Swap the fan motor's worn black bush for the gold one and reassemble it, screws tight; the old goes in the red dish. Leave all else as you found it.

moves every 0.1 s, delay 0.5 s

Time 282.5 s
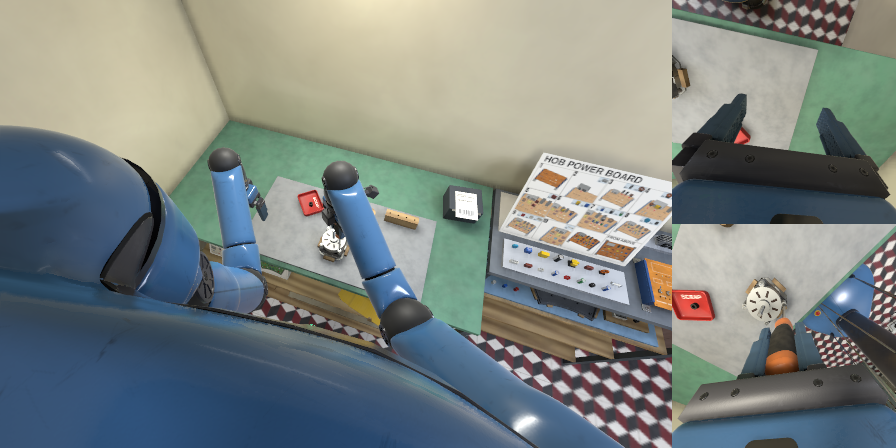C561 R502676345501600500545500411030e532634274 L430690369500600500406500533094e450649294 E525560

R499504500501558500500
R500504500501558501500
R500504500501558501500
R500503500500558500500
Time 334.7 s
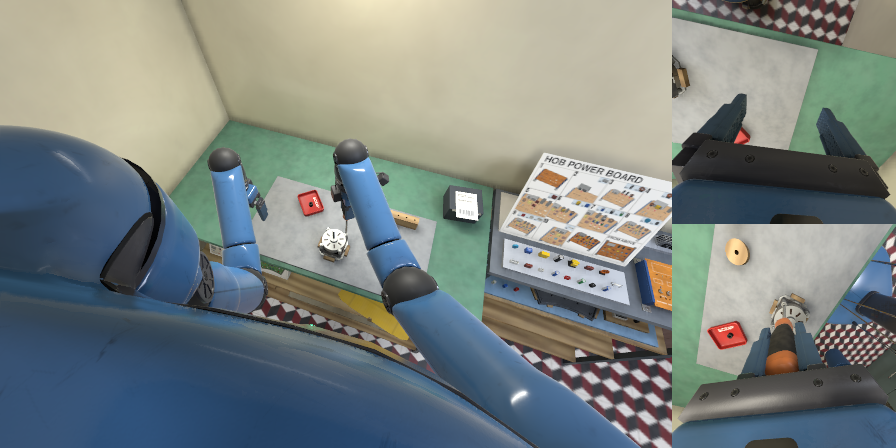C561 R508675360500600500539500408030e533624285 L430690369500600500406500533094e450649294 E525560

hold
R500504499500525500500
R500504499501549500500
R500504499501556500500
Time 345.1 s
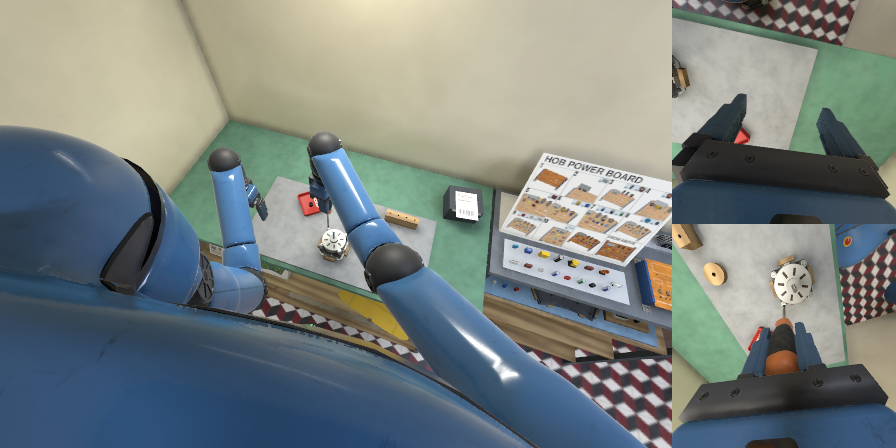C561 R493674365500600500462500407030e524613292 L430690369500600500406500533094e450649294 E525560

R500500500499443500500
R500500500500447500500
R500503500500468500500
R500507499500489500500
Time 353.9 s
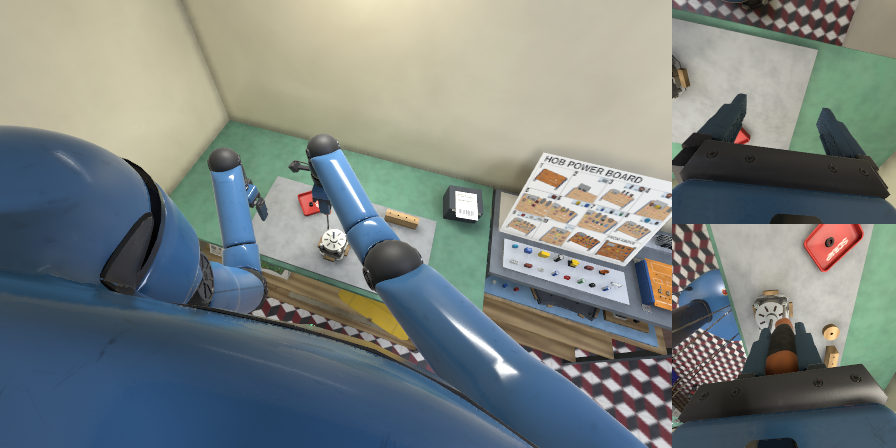C561 R493676366500600500528500596030e523611293 L430690369500600500406500533094e450649294 E525560

R500499499500443500500
R500499499499443500500
R500499499499443500500
R500499500500443500500
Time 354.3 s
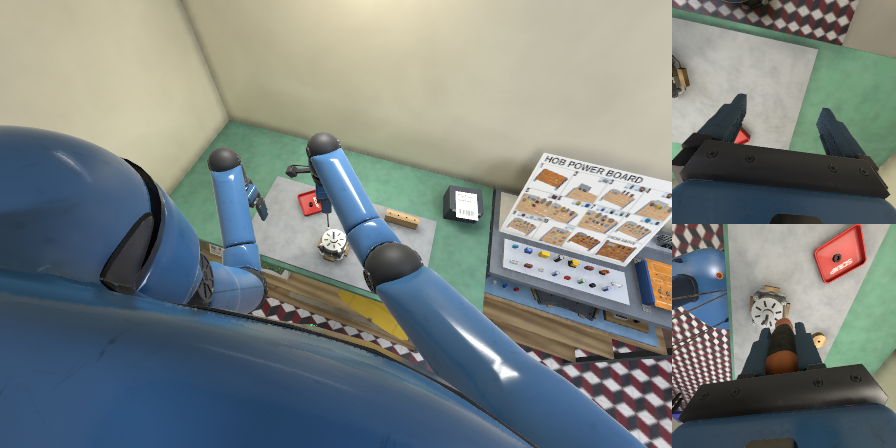C561 R493675366500600501487499599030e524612292 L430690369500600500406500533094e450649294 E525560

R501500499500443500500
R501499499500444500500
R501499500500444500500
R501500500500443500500
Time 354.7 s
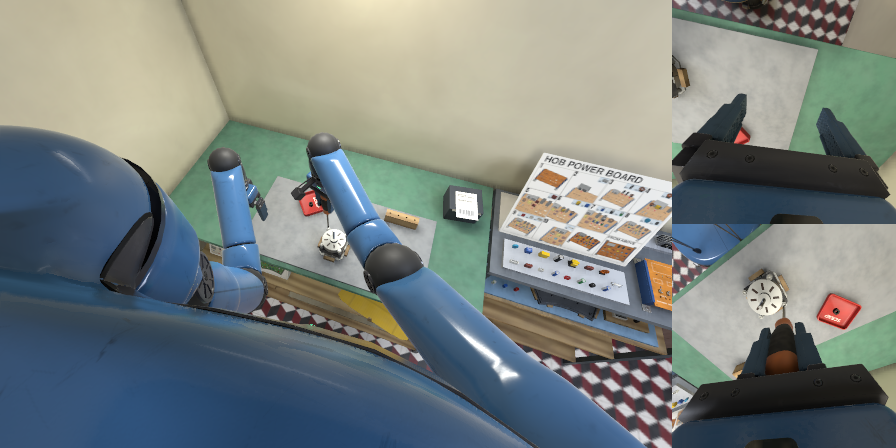C561 R493675365500600500416500553030e524613292 L430690369500600500406500533094e450649294 E525560

R500500500500443500500
R500499500500443500500
R500499500500443500500
R501499500500443500500
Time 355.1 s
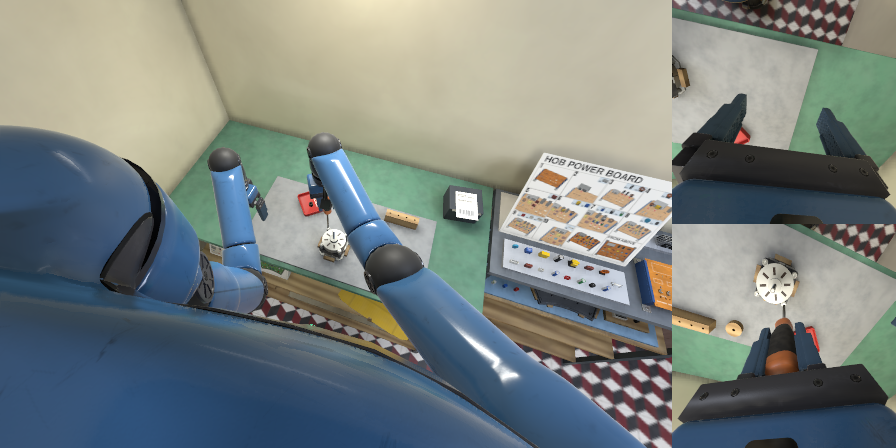C561 R493675365500600500405500470030e524613291 L430690369500600500406500533094e450649294 E525560

R501499500500443500500
R500500501500443500500
R500500501500443500500
R500499500500443500500
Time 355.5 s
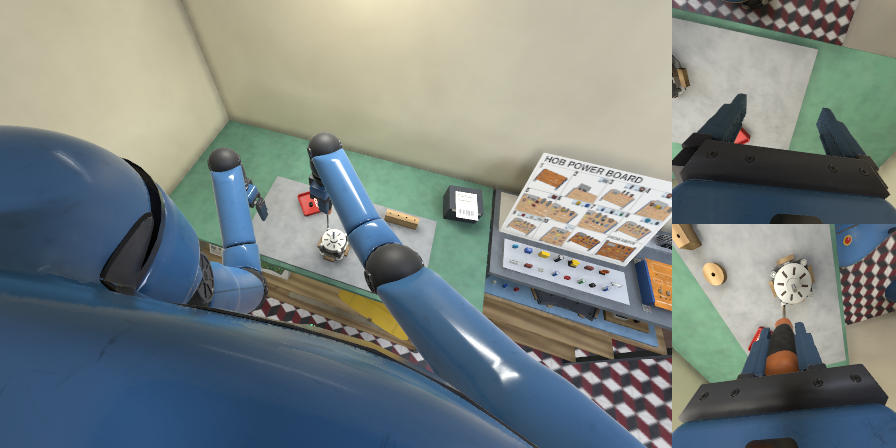C561 R493675365499600500462500408030e524613292 L430690369500600500406500533094e450649294 E525560

R500499500500443500500
R499501500500447500500
R499505500500467500500
R500507499
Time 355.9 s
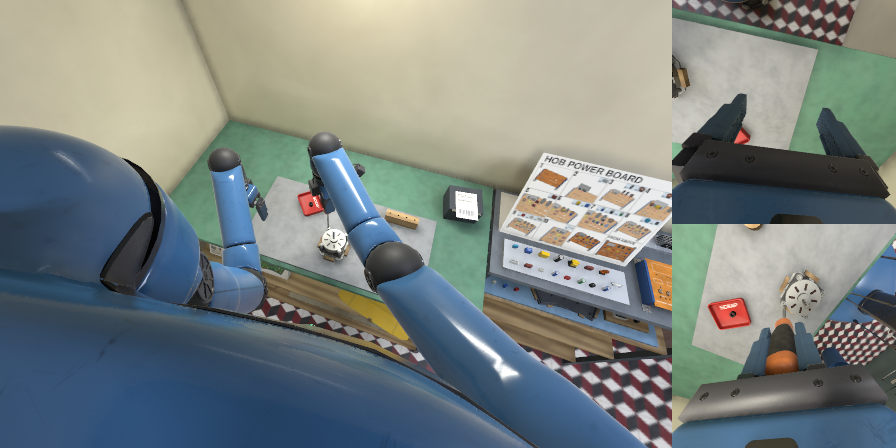C561 R493675366500600500546500411030e524612292 L430690369500600500406500533094e450649294 E525560

R500505499
R501504499500500500500
hold
hold
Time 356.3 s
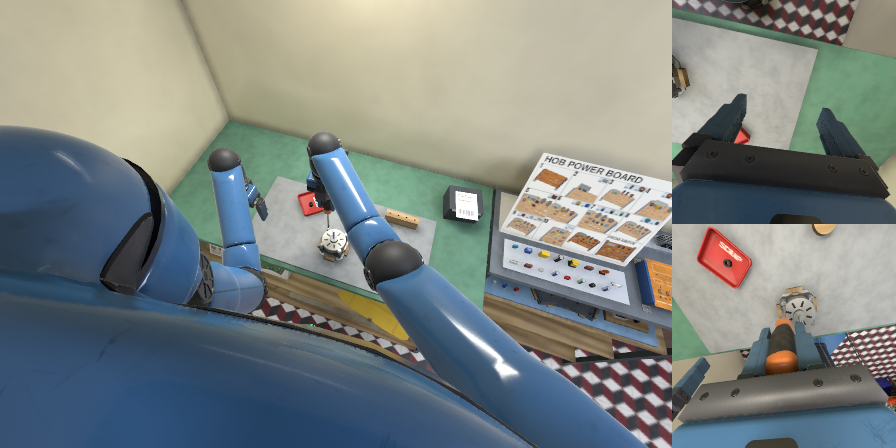C561 R493675366500600500596500471030e524612292 L430690369500600500406500533094e450649294 E525560

R501504500500525500500
R501504499500549500500
R501504499500557500500
R500504499500558500500
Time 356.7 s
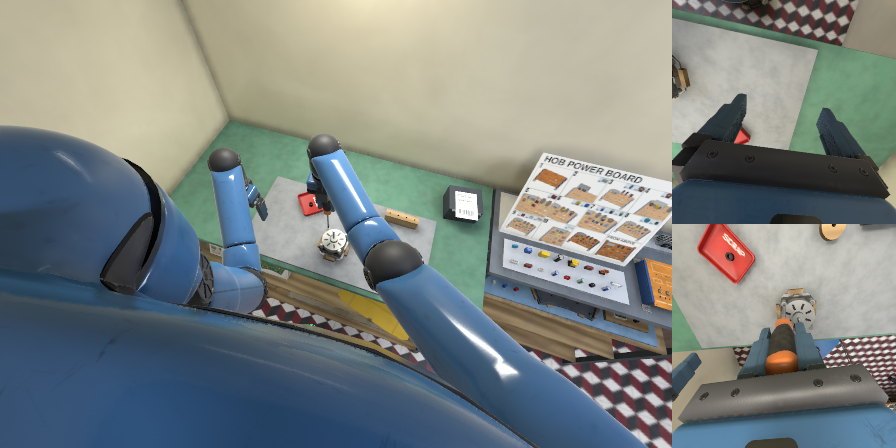C560 R493676366500600500597500476030e524612293 L430690370500600500406500533094e450649294 E525560

R500504499500558500500
R500504499500558500500
R500504499500558500500
R500504499500555500500
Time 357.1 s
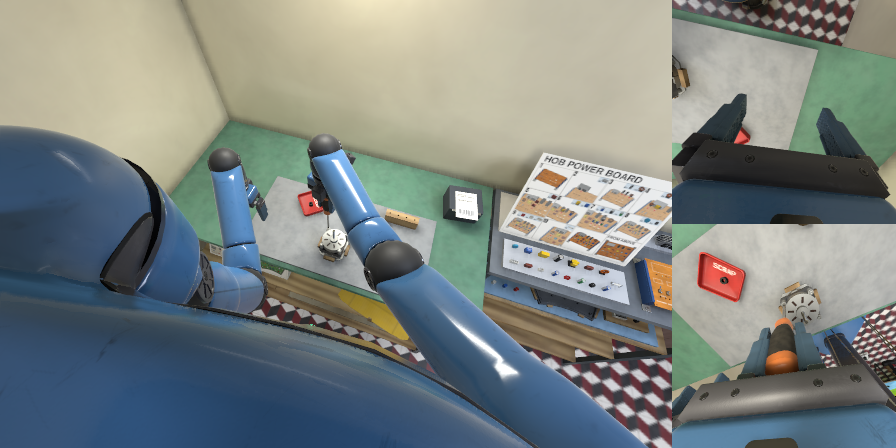C561 R493676366500600500576500435030e524612293 L430690369500600500406500533094e450649294 E525560

R500504499500542500500
R500504499500527501500
R500504499500521501500
R500504500500520500500
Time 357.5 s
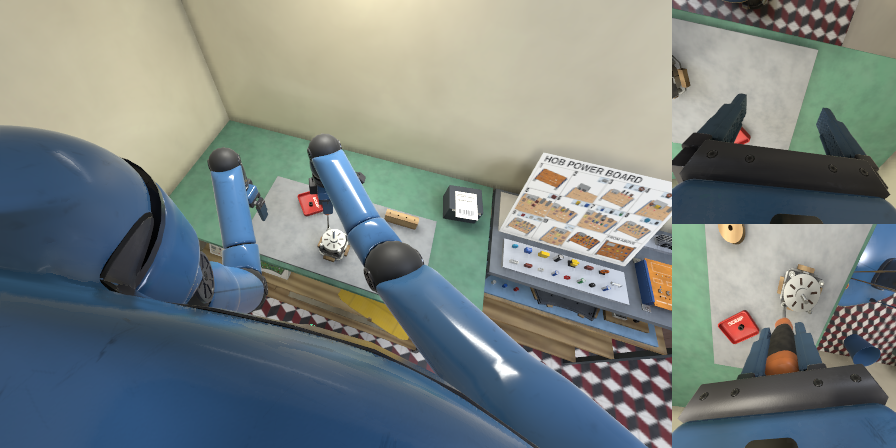C561 R493676366500600500498500400030e524612293 L430690369500600500406500533094e450649294 E525560

R499504500500520500500
R499504499500523500500
R499504499501536501500
R500504500501550501500
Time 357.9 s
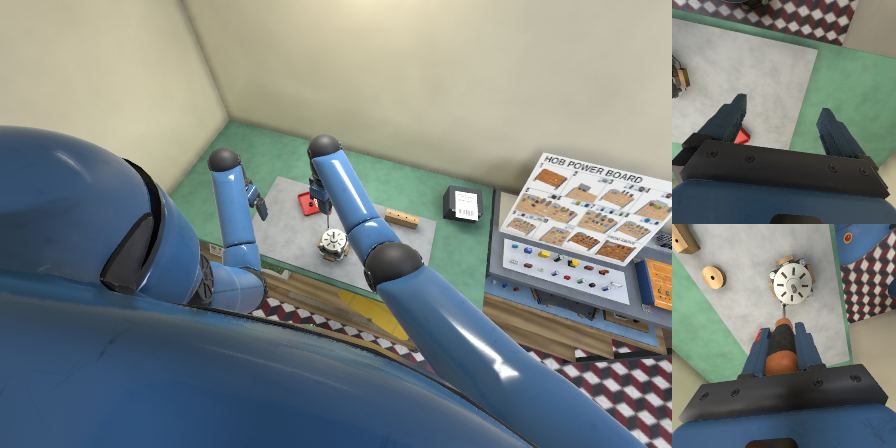C561 R493676366500600500446500416030e524612292 L430690369500600500406500533094e450649294 E525560

R499504500500556501500
R499504500500555501500
R499504500501542500500
R500504500501528500500
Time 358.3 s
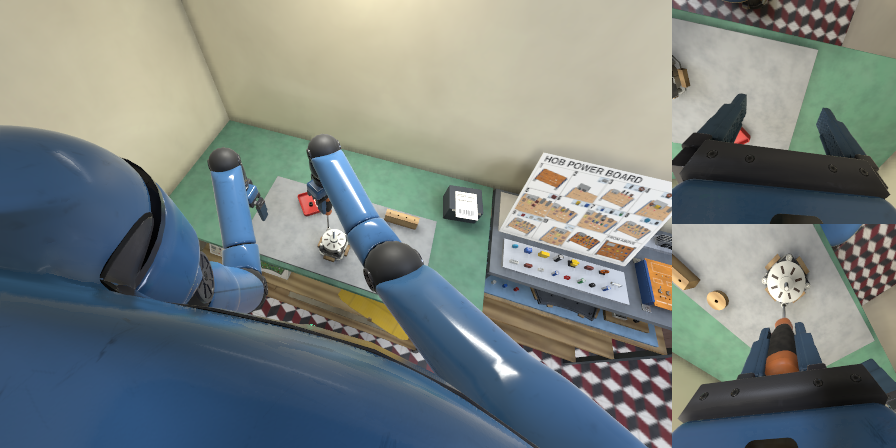C561 R493676366500600500420500440030e524612293 L430690369500600500406500533094e450649294 E525560

R500504501500521501500
R500504501500520501500
R500504500501520500500
R500504500501522500500
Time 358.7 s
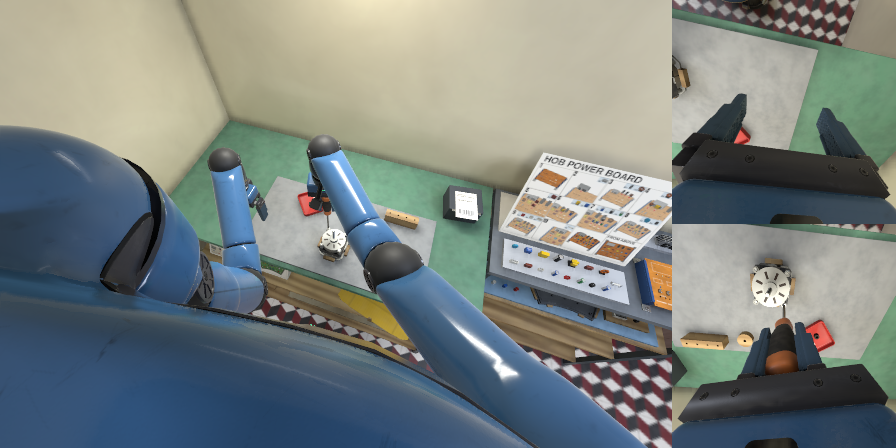C561 R493676366500600500401500514030e524612292 L430690369500600500406500533094e449649294 E525560

R500504501501535500500
R500504501501550500500
R500504501501557500500
R500504501501558500500
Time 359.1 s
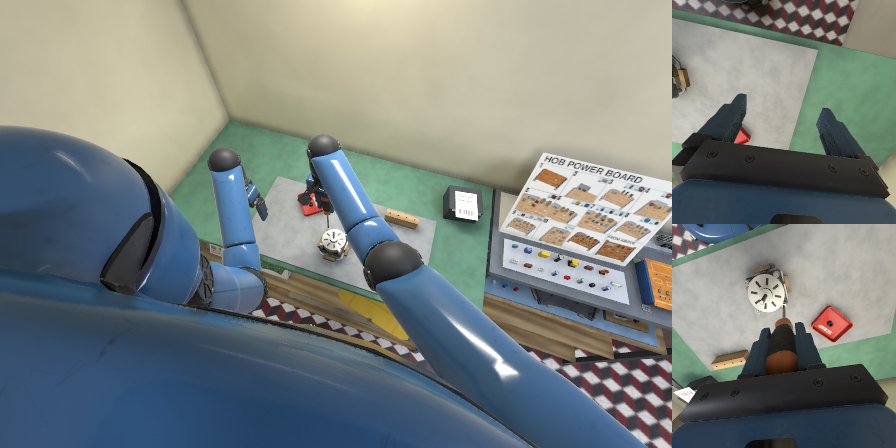C560 R493676366500600500411500545030e524612293 L430690369500600500406500533094e450649294 E525560

R501504501501558500500
R501503501501554500500
R501499500501534500500
R501495500501509500500
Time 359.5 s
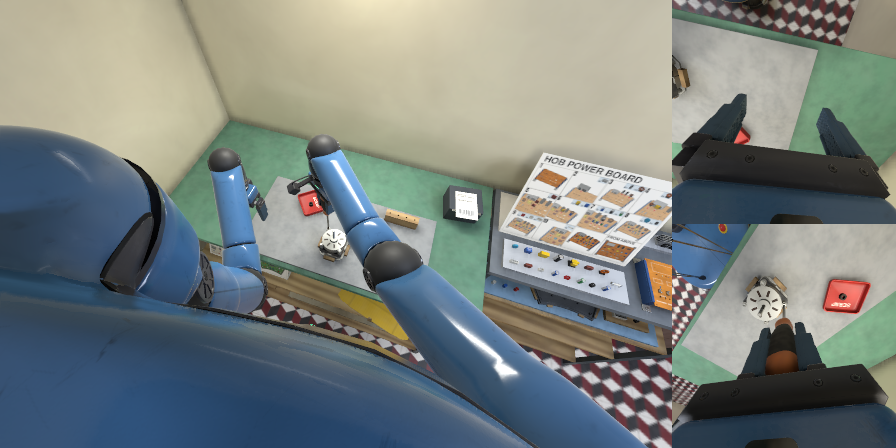C560 R493676366500600500442500581030e524612293 L430690369500600500406500533094e450649294 E525560

R500494500500479500500
R500497500500455500500
R500499499500445500500
R500500499500443500500
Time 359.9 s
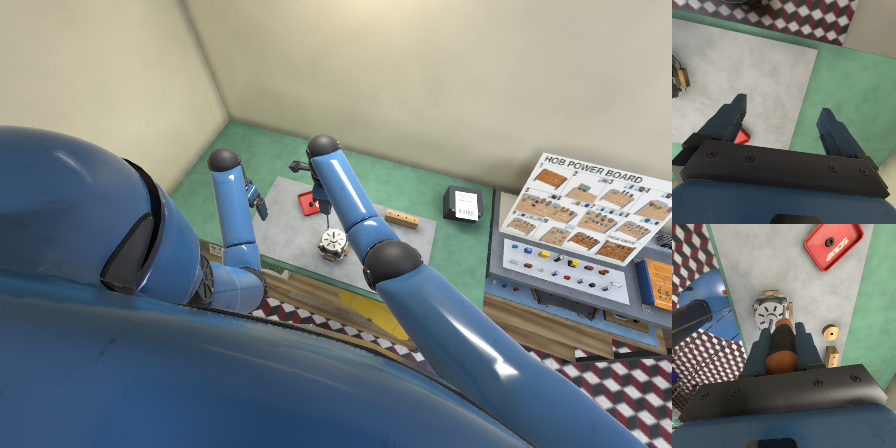C561 R493676366500600500528500596030e524611293 L430690369500600500406500533094e450649294 E525560

R500499499500443500500
R500499499499444500500
R500499499499443500500
R500499500500443500500
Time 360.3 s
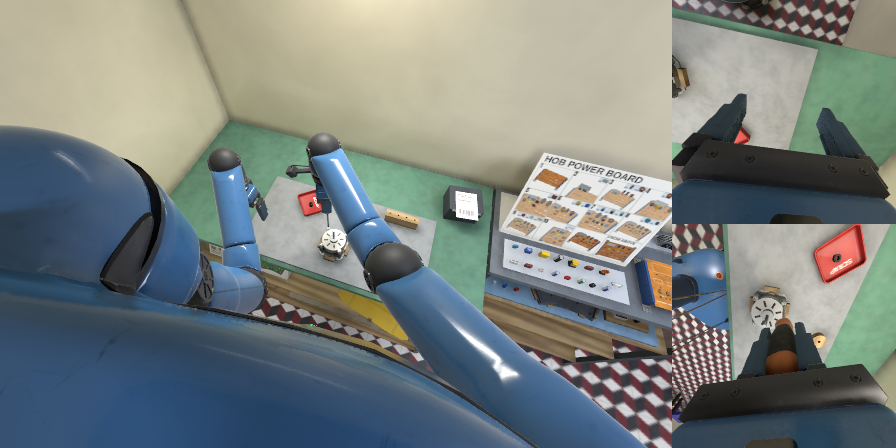C561 R493675366500600501487499599030e524612292 L430690369500600500406500533094e450649294 E525560

R501500499500443500500
R501500499500446500500
R500499500500459500500
R500499500500473500500
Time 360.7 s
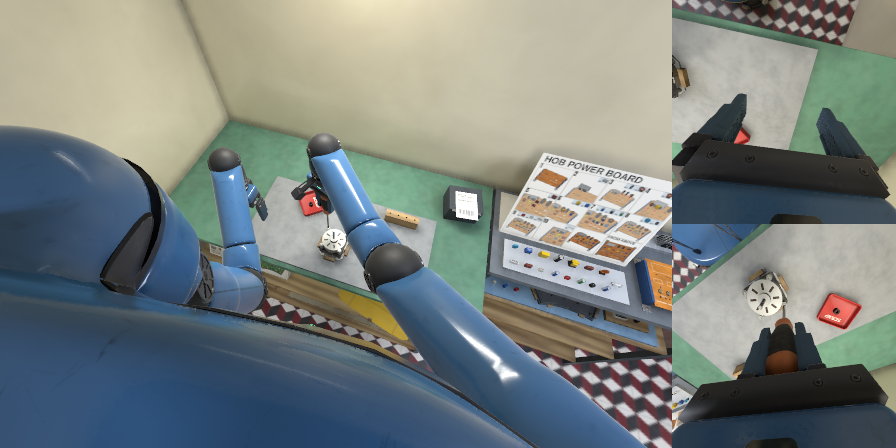C561 R493675365500600500416500554030e524613292 L430690369500600500406500533094e450649294 E525560

R500499500500480500500
R500500499500482500500
R500500500500482500500
R501500500500478500500
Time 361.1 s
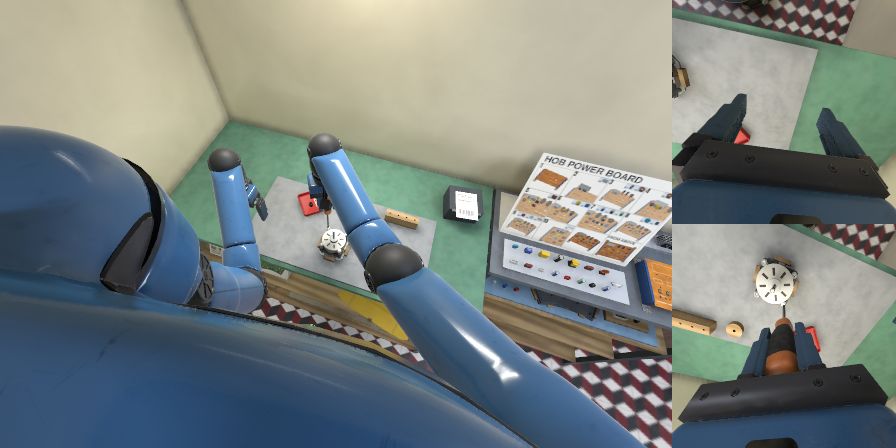C561 R493675365499600500403499475030e524613292 L430690369500600500406500533094e450649294 E525560

R501499500500465500500
R501499499500454500500
R500499500500461500500
R500500500500474500500
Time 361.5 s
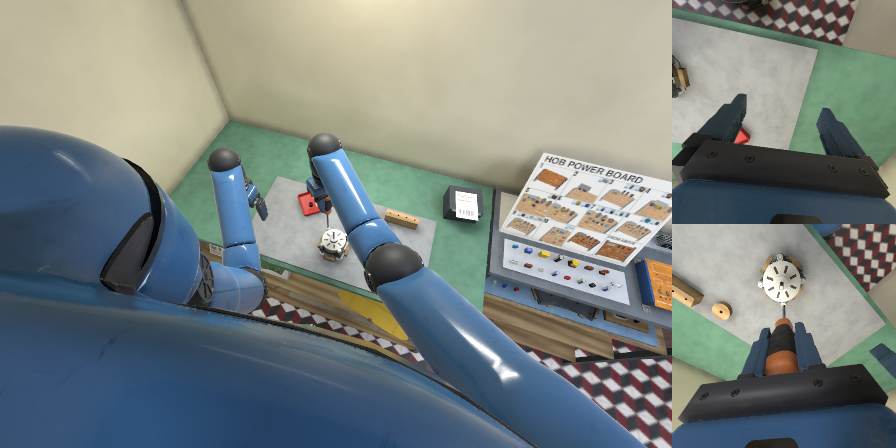C561 R493675365500600500416500446030e524613292 L430690369500600500406500533094e450649294 E525560

R500499500500480500500
R500500500500481500500
R500499500500481500500
R500499500500479500500
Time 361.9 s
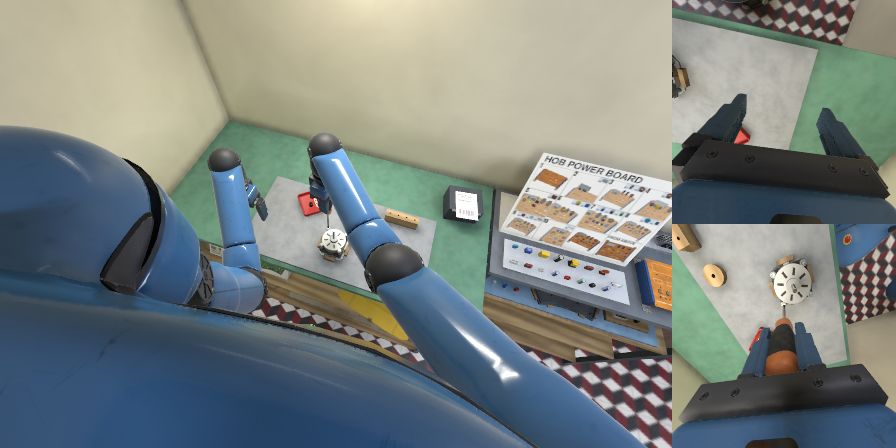C561 R493675365500600500457500410030e524613292 L430690369500600500406500533094e450649294 E525560

R500500500500465500500
R500500500500451500500
R500499500500445500500
R500499500500443500500
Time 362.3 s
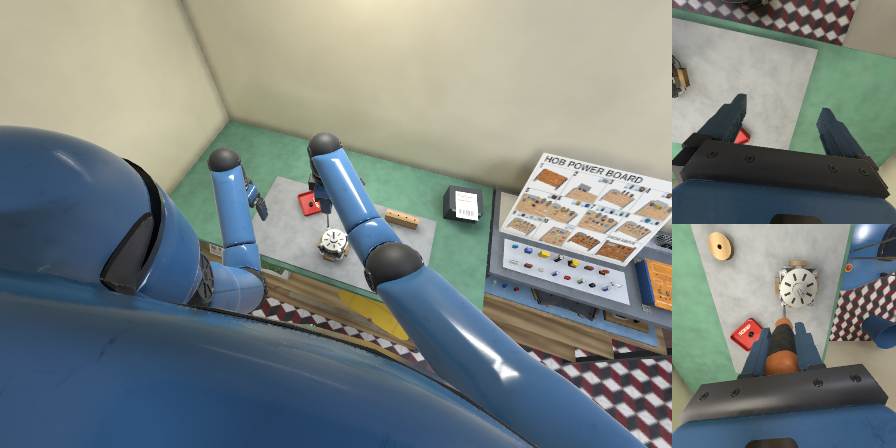C561 R493675366500600500488500401030e524612292 L430690369500600500406500533094e450649294 E525560

R500500500500443500500
R500500500500447500500
R500504500500467500500
R500507500
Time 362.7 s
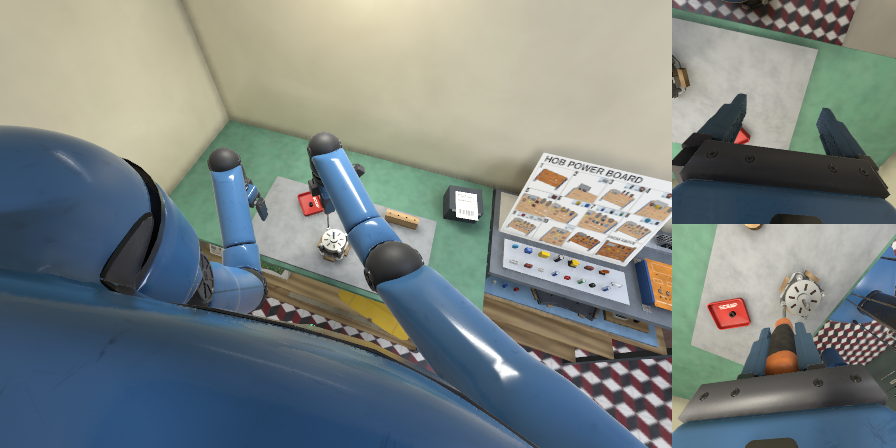C561 R493675366500600500546500411030e524612292 L430690369500600500406500533094e450649294 E525560

R500506500
hold
hold
hold
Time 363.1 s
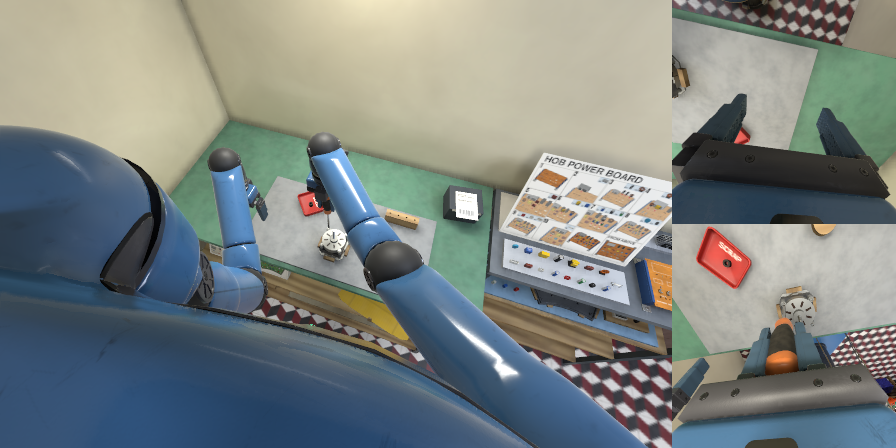C561 R493675366500600500596500472030e524612292 L430690369500600500406500533094e450649294 E525560

R501504500500524500500
R501504499500549500500
R501504499500557500500
R501504499500558500500
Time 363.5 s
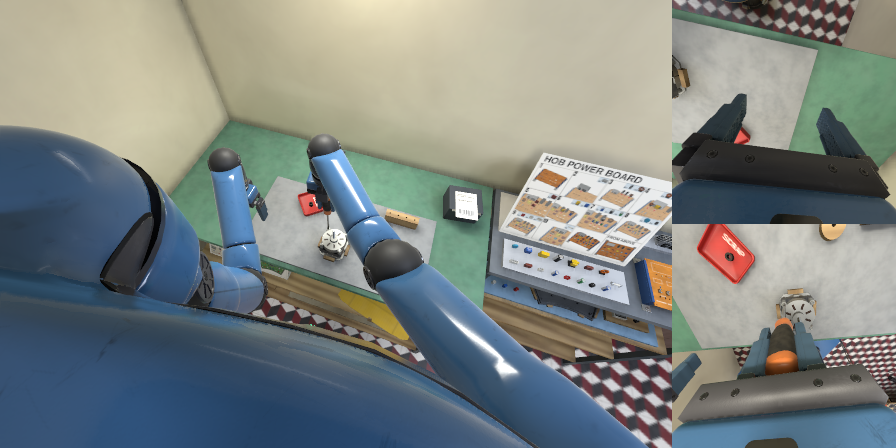C560 R493676366500600500597500475030e524611293 L430690370500600500406500533094e450649294 E525560

R500504499500558500500
R500504499500558500500
R500504499500558500500
R500504499500558500500
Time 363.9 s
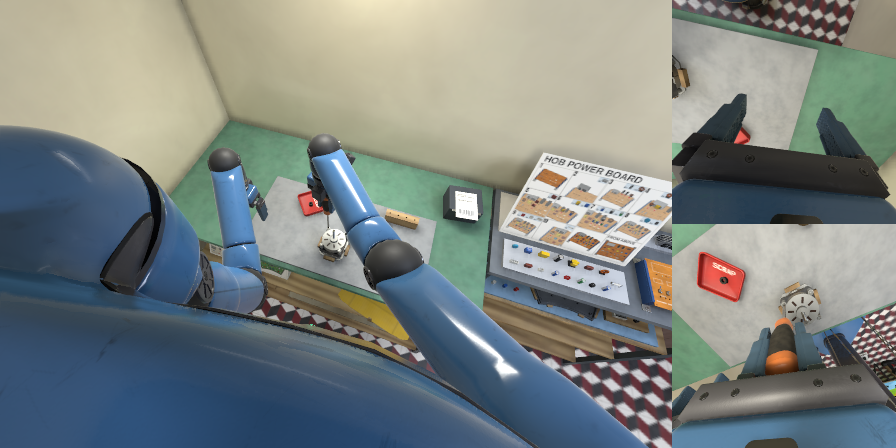C561 R493676366500600500575500434030e524611293 L430690369500600500406500533094e450649294 E525560

R500504499500558500500
R499504499500558500500
R499504499501558500500
R499504500501558500500
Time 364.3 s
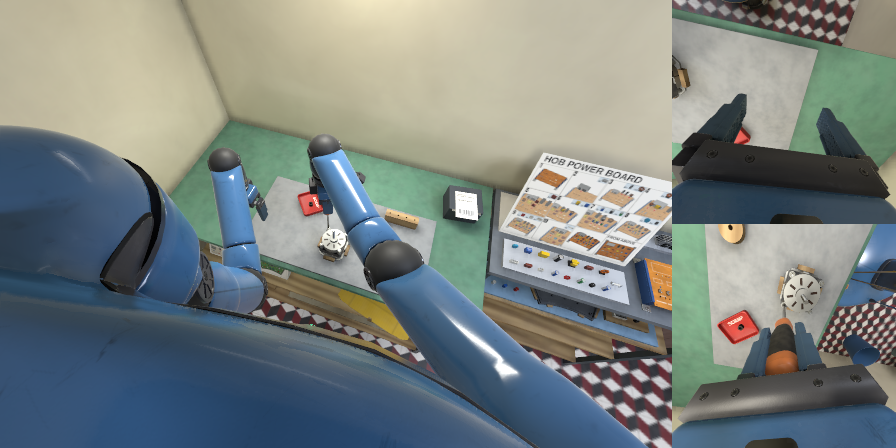C561 R493676366500600500498500400030e524612293 L430690369500600500406500533094e450649294 E525560

R500504500501558501500
R500504500501558501500
R500504501501558500500
R500504501501558500500
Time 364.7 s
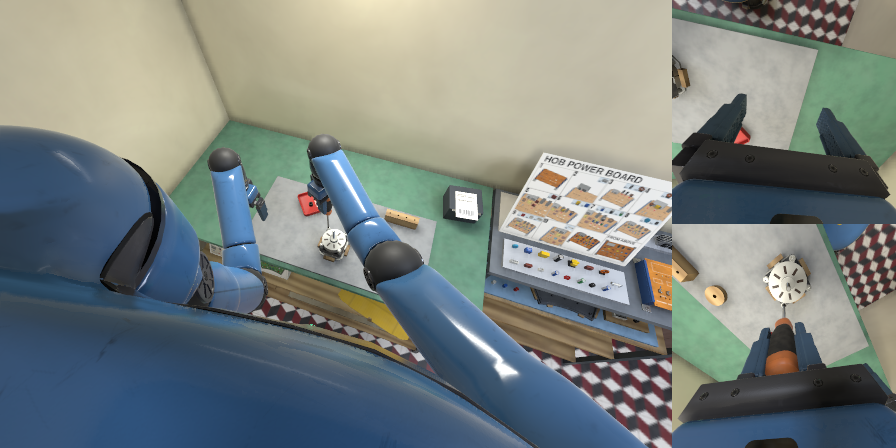C561 R493676366500600500422500437030e524612293 L430690369500600500406500533094e450649294 E525560

R500504501501558500500
R500504501501558500500
R500504501501558500500
R501504501501558500500
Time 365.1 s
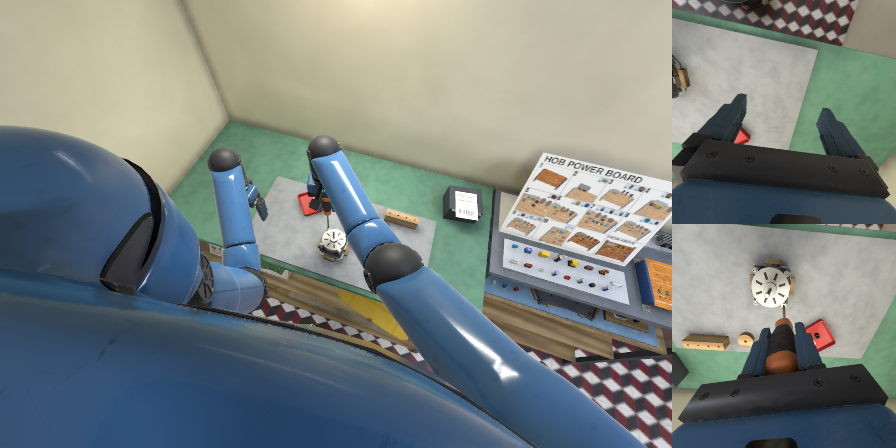C561 R493676366500600500402500519030e524613292 L430690369500600500406500533094e450649294 E525560

R501504501501558500500
R501503501501554500500
R501499500501534500500
R501495500500508500500
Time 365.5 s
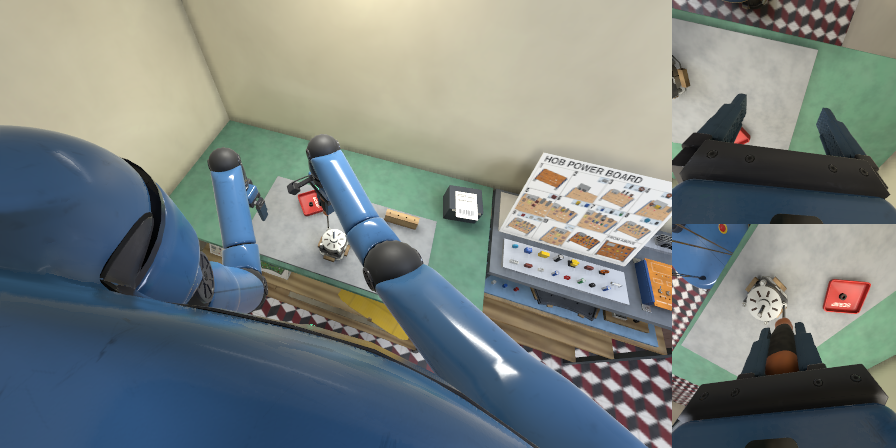C561 R493676366500600500451500587030e524612293 L430690369500600500406500533094e450649294 E525560

R500494500500478499500
R500496500500455499500
R500499499500446500500
R500500499500444501500
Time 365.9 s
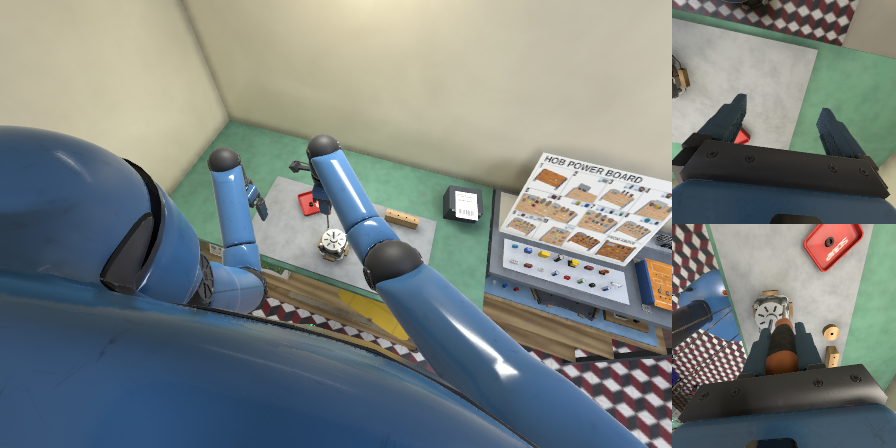C561 R493676366500600500528500596030e524611293 L430690369500600500406500533094e450649294 E525560

R500500499499443500500
R500499499499443500500
R500499499500443500500
R501500499500443500500
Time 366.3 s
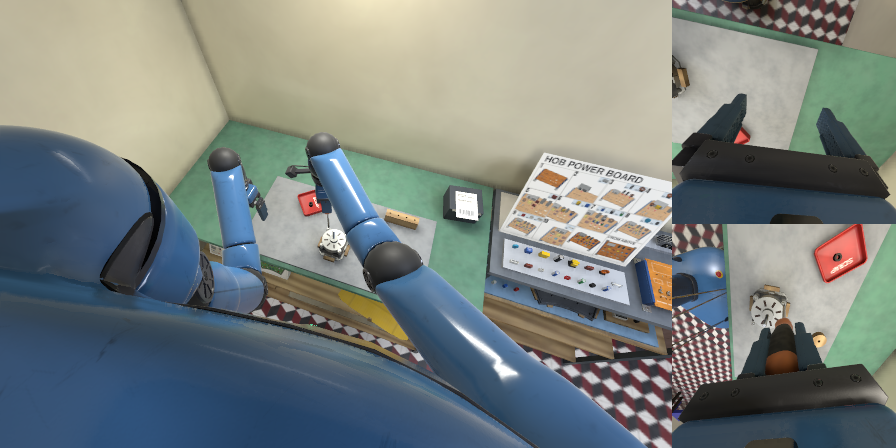C561 R493675366501600500487500599030e524612292 L430690369500600500406500533094e450649294 E525560

R500500499500443500500
R500499500500444500500
R501499500499444500500
R501499500499443500500
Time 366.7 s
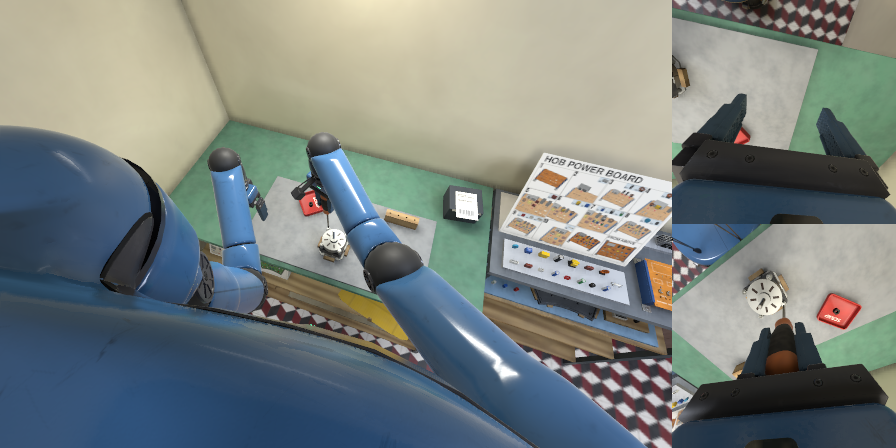C561 R493675365500600500416500554030e524612292 L430690369500600500406500533094e450649294 E525560

R500499500500443500500
R500500500500443500500
R501500500500443500500
R501499500500443500500
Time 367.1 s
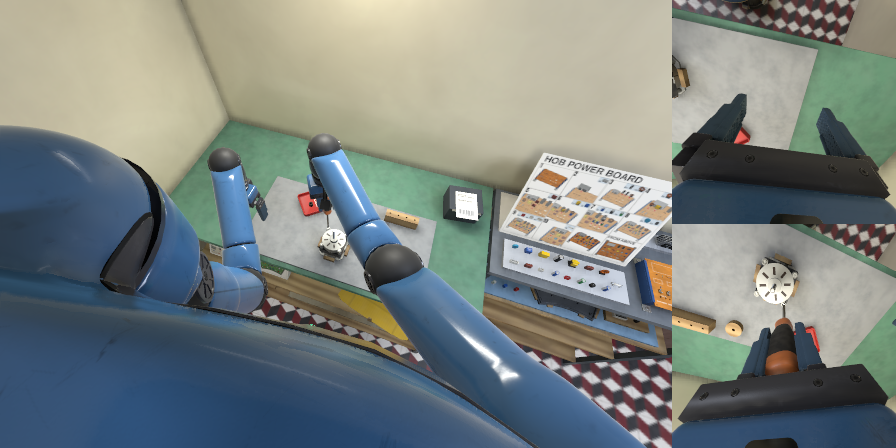C561 R493675365500600500405500470030e524613292 L430690369500600500406500533094e450649294 E525560

R500499500500443500500
R500500500500443500500
R500500500500443500500
R500499500500443500500
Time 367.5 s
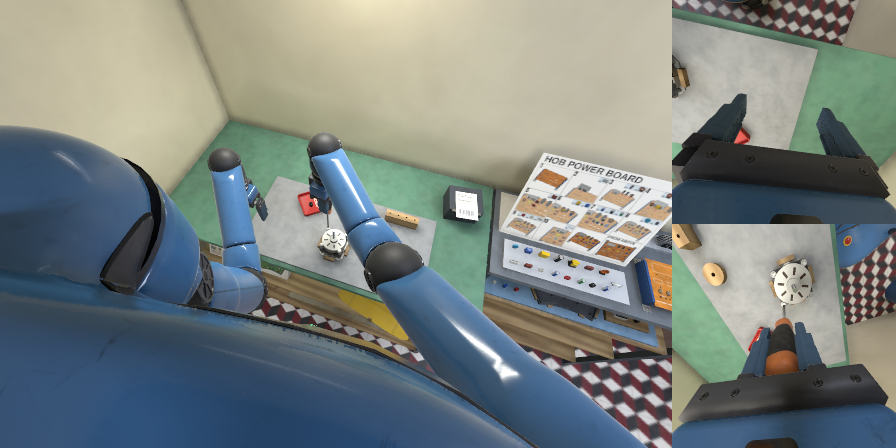C561 R493675365500600500462500408030e524612292 L430690369500600500406500533094e450649294 E525560

R500499500500443500500
R500500500500447500500
R499504500500468500500
R499508500500489500500
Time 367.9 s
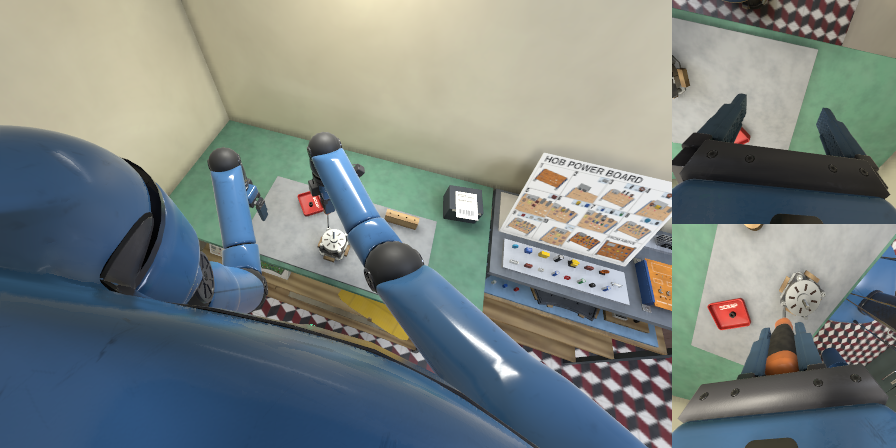C561 R493675366500600500546500411030e524612292 L430690369500600500406500533094e450649294 E525560

R500506500
hold
hold
hold
